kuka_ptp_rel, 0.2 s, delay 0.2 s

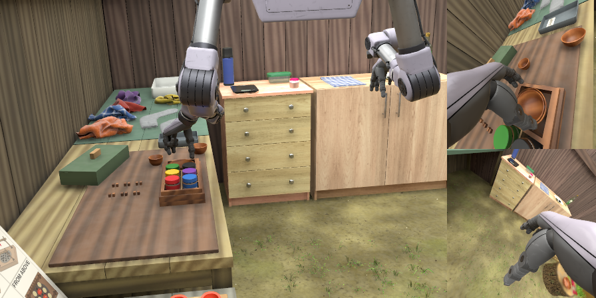R joints -9 16 120 12 -74 9, 429 -330 244, 0 0 -100, 100 0 0, 96, tips 15 -12 123, 26 105 124, 5 106 125, -16 106 122, -40 102 103. L joints -36 9 107 -29 -54 73, 232 389 99, -1 -1 -100, -61 -79 1, 84, tips 15 3 124, 25 -95 125, 5 -96 125, -11 -40 66, -27 -38 59. Torso joints 661. Base. Camera -1271 166 600, 95 5 -31, 3 -100 -5

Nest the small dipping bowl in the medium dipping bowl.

R: PTP_REL {A1 0.02, A2 -0.08, A3 -0.02, A4 -0.04, A5 0.00, A6 -0.04}
L: PTP_REL {A1 7.83, A2 -1.83, A3 -4.40, A4 -0.02, A5 -2.38, A6 -3.14}
L: GRIP(65.1)
L: SET_thumb({thumb_x 0.0, thumb_y -15.6, thumb_z 0.6})
L: SET_index({index_x -0.3, index_y 6.8, index_z 0.5})
L: SET_middle({middle_x 0.0, middle_y 7.3, middle_z 0.0})
L: SET_ring({ring_x 0.0, ring_y 0.0, ring_z -3.3})
L: SET_little({little_x 0.0, little_y -0.8, little_z -1.5})
